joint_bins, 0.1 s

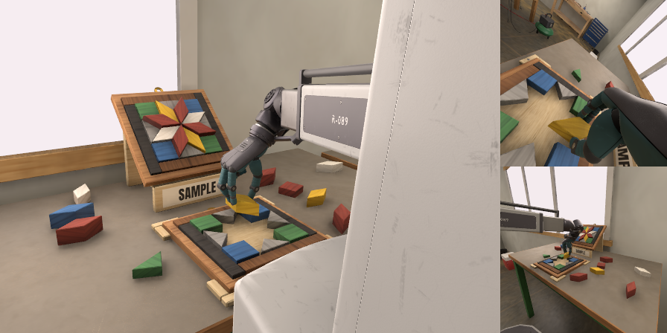R joints 10 82 90 35 -93 -108, 578 15 922, 0 0 -100, -12 99 0, 33, tips 15 20 122, 23 68 123, 6 68 123, -8 29 64, -17 31 56. Torso joints 703. Base. Camera -146 326 1281, 85 -39 -34, -40 -91 5

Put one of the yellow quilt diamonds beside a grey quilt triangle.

124 127 127 128 127 125 50 128 128 128 128 128 128 128 128 128 128 128 128 128 128 128 128 128 128 128
